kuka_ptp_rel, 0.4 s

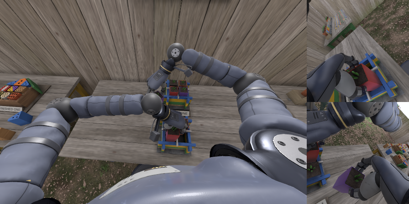R joints 67 46 -65 104 107 -81 -56, 447 -124 276, 0 -1 -100, -34 94 -1, 51, tips 15 12 125, 24 78 125, 7 79 125, -10 42 56, -22 42 51. L joints 70 6 -90 113 73 -59 -4, 264 -158 219, 1 0 -100, 34 94 0, 51, tips 15 -13 124, 24 -79 125, 6 -79 125, -10 -43 56, -22 -42 51. Torso joints 800. Base. Camera 121 -19 701, 56 -15 -82, -26 -97 0

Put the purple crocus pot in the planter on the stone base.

R: PTP_REL {A1 -0.06, A2 -0.01, A3 -0.04, A4 -0.01, A5 -0.06, A6 0.06, A7 -0.03}
R: GRIP(36.0)
L: PTP_REL {A1 -4.05, A2 0.58, A3 -4.98, A4 -3.24, A5 -4.32, A6 4.58, A7 -2.64}
L: GRIP(36.3)
